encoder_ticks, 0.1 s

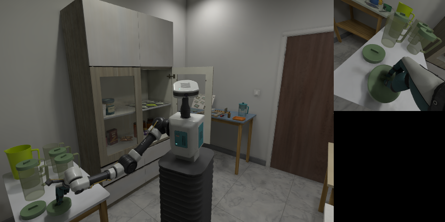R joints 50 18 52 -25 -87 97, 592 -520 854, 25 -7 -97, -26 -96 0, 0, tips 15 36 124, 17 56 126, 7 44 64, -10 41 58, -21 41 52. Torso joints 298. Base. Camera 1019 419 1558, -85 -48 -23, -49 87 -1
2612,2256,2636,1759,1058,3152,0,15,36,124,17,56,126,7,44,64,-10,41,58,-21,41,52,298,0,0,2048

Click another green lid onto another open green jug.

2644,2266,2694,1761,984,3101,0,17,45,121,18,47,123,6,45,64,-10,41,57,-21,42,52,299,0,0,2048
